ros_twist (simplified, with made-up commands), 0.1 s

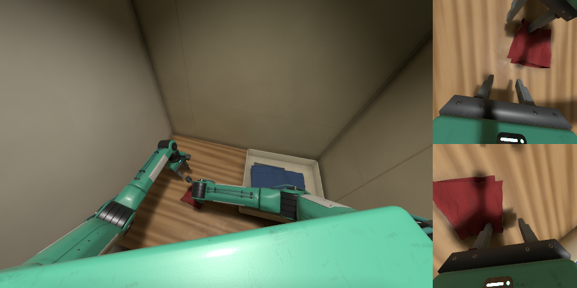R 484 -12 33, 33 -13 -93, 74 -58 35, 60. L 598 100 77, -19 -25 -95, -79 61 0, 50. Base. Head -9 52. Camera 131 -11 906, 61 -9 -79, -15 -99 0

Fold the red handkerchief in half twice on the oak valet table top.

right_twist: {linear: {x: -0.016, y: 0.012, z: -0.019}, angular: {x: 0.13, y: 0.25, z: 0.00}}
right_gripper: {position: 0.056}
left_twist: {linear: {x: 0.000, y: 0.000, z: 0.000}, angular: {x: 0.00, y: 0.00, z: 0.00}}
left_gripper: {position: 0.050}
cmd_vel: {linear: {x: 0.000, y: 0.000}, angular: {z: 0.00}}
head: {pan: 0.00, tilt: 0.00}
